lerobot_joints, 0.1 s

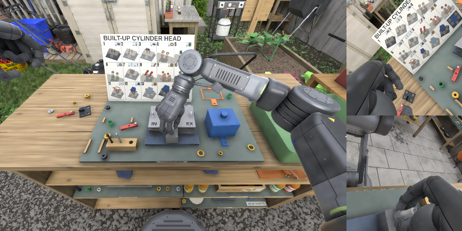R joints 85 19 -79 83 119 -89 -75, 379 2 95, -1 1 -100, -77 64 1, 12, tips 15 33 124, 24 59 124, 6 63 125, -10 43 55, -22 42 51. L joints 121 75 -76 112 98 -92 25, 366 332 320, -1 1 -100, -97 26 1, 17, tips 17 -24 106, 17 -70 108, 6 -44 74, -10 -40 66, -22 -39 59. Torso joints 272. Base. Head 0 45. Camera 72 0 494, 68 0 -73, 0 -100 0
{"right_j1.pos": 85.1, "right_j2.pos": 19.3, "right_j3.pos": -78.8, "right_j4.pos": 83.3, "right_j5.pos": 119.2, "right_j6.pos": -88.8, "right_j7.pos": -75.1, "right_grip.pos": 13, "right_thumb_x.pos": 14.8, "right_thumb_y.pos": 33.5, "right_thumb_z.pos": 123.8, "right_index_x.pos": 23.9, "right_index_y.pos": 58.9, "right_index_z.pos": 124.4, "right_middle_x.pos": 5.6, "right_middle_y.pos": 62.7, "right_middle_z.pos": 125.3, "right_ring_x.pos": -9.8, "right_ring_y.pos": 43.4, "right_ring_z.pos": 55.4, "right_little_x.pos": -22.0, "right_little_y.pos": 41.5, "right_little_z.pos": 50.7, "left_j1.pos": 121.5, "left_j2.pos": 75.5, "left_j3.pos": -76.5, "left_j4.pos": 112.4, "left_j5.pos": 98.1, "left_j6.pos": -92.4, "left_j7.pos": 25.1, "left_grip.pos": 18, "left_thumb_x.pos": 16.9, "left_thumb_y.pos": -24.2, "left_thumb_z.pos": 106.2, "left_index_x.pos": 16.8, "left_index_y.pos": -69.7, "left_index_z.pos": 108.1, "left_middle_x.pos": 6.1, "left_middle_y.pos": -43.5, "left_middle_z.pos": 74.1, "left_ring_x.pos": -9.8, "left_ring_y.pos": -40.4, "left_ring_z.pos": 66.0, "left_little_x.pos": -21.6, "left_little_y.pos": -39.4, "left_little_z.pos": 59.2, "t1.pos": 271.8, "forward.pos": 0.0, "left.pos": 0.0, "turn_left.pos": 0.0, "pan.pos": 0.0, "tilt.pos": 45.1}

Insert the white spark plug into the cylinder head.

{"right_j1.pos": 84.8, "right_j2.pos": 19.3, "right_j3.pos": -78.9, "right_j4.pos": 83.2, "right_j5.pos": 118.9, "right_j6.pos": -88.6, "right_j7.pos": -75.4, "right_grip.pos": 0, "right_thumb_x.pos": 14.8, "right_thumb_y.pos": 48.4, "right_thumb_z.pos": 118.8, "right_index_x.pos": 22.9, "right_index_y.pos": 54.2, "right_index_z.pos": 122.8, "right_middle_x.pos": 5.5, "right_middle_y.pos": 51.8, "right_middle_z.pos": 120.4, "right_ring_x.pos": -9.9, "right_ring_y.pos": 43.6, "right_ring_z.pos": 55.2, "right_little_x.pos": -21.7, "right_little_y.pos": 41.5, "right_little_z.pos": 50.7, "left_j1.pos": 121.5, "left_j2.pos": 75.4, "left_j3.pos": -76.5, "left_j4.pos": 112.3, "left_j5.pos": 98.1, "left_j6.pos": -92.4, "left_j7.pos": 25.1, "left_grip.pos": 18, "left_thumb_x.pos": 16.9, "left_thumb_y.pos": -24.1, "left_thumb_z.pos": 106.3, "left_index_x.pos": 16.5, "left_index_y.pos": -69.7, "left_index_z.pos": 108.1, "left_middle_x.pos": 6.1, "left_middle_y.pos": -43.7, "left_middle_z.pos": 73.9, "left_ring_x.pos": -9.8, "left_ring_y.pos": -40.5, "left_ring_z.pos": 65.8, "left_little_x.pos": -21.4, "left_little_y.pos": -39.4, "left_little_z.pos": 59.2, "t1.pos": 271.8, "forward.pos": 0.0, "left.pos": -0.1, "turn_left.pos": 0.0, "pan.pos": 0.1, "tilt.pos": 45.1}
